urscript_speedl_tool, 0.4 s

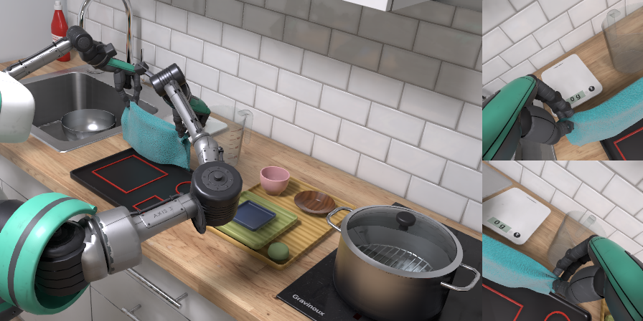R -91 646 1307, -10 98 15, 61 -6 79, 2, tips 15 38 125, 23 55 125, 5 55 126, -10 43 56, -22 42 51. L -248 635 1445, 19 98 -9, -69 7 -72, 1, tips 16 -36 125, 25 -51 126, 9 -53 126, -10 -43 56, -22 -42 51. Base. Camera 779, 4 48 88, 100 -8 0

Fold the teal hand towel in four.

speedl(in_tool([-0.002, -0.005, 0.011, -0.03, 0.00, -0.01]), a=5) # right
rq_move(255) # right
set_thumb([0.000, 0.000, 0.000]) # right
set_index([0.000, 0.000, 0.000]) # right
set_middle([0.000, 0.000, 0.000]) # right
set_ring([0.000, 0.000, 0.000]) # right
set_little([0.000, 0.000, 0.000]) # right
speedl(in_tool([-0.002, 0.004, 0.011, 0.03, -0.01, 0.01]), a=5) # left
rq_move(255) # left
set_thumb([0.000, 0.000, 0.000]) # left
set_index([0.000, 0.000, 0.000]) # left
set_middle([0.000, 0.000, 0.000]) # left
set_ring([0.000, 0.000, 0.000]) # left
set_little([0.000, 0.000, 0.000]) # left
set_base([0.000, 0.000, 0.000])
